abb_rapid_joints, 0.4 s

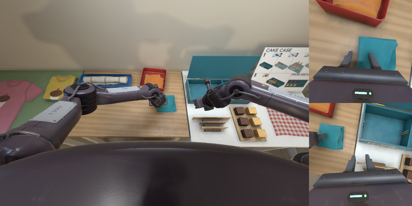R joints 54 69 -79 120 -58 -37 114, 433 -253 160, 37 0 -93, 24 -97 9, 30. L joints 57 9 -100 69 -43 -44 139, 512 -26 21, 42 -2 -91, 5 -100 5, 50. Torso joints 864. Base. Head 0 62. Camera 120 -2 756, 47 0 -88, 0 -100 0
T_ROB_R: MoveAbsJ [53.7,68.7,-78.8,120.4,-57.7,-37.5,113.7], vmax, fine, tool0;
T_ROB_R: g_MoveTo 29.7;
T_ROB_L: MoveAbsJ [57.2,8.7,-99.9,68.6,-43.2,-43.6,138.9], vmax, fine, tool0;
T_ROB_L: g_MoveTo 49.8;
Set_torso [864.4];
Set_base [0.0,0.0,0.0];
Set_head [0.0,62.0];

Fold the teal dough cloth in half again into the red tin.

T_ROB_L: MoveAbsJ [57.7,8.7,-98.3,69.6,-46.4,-45.0,139.8], vmax, fine, tool0;
Set_base [0.0,0.1,0.0];
Set_head [0.0,61.9];
